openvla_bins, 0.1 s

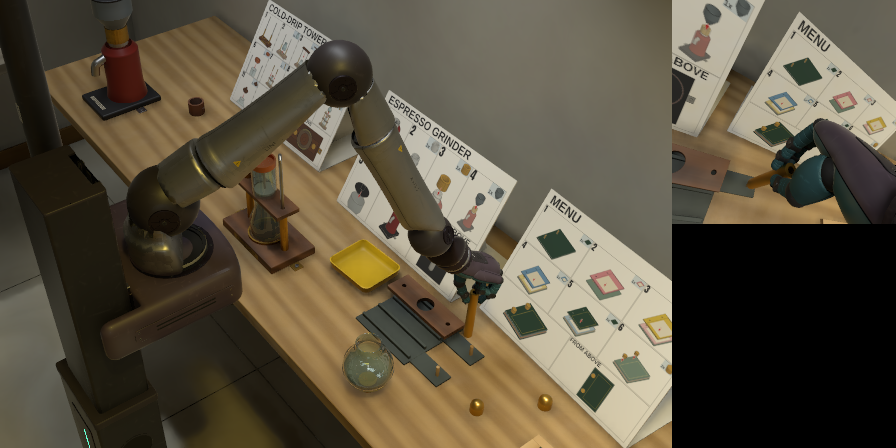R 262 137 1696, 0 76 65, 93 -25 28, 7, tips 16 34 124, 23 52 125, 6 59 125, -9 41 57, -21 40 52. Base. Camera 1377, 0 -76 -65

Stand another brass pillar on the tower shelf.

116 114 128 128 125 125 0 128 128 128 128 128 128 128 128 128 128 128 128 128 128 128 128 128 128
